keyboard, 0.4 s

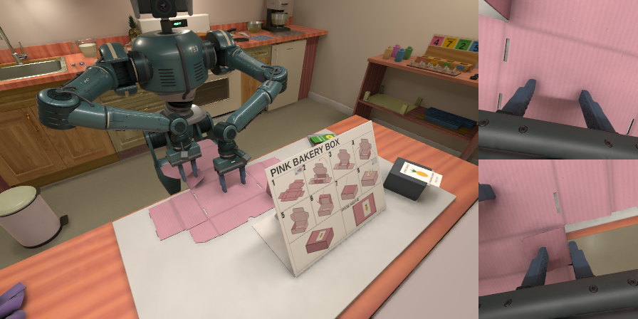R -193 573 640, 9 99 -11, -85 1 -53, 34. L -28 597 615, 11 98 -19, -85 0 -53, 70. Base. Camera 1426, -1 61 79, 100 1 0

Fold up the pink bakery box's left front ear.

R> a32 r44 s31
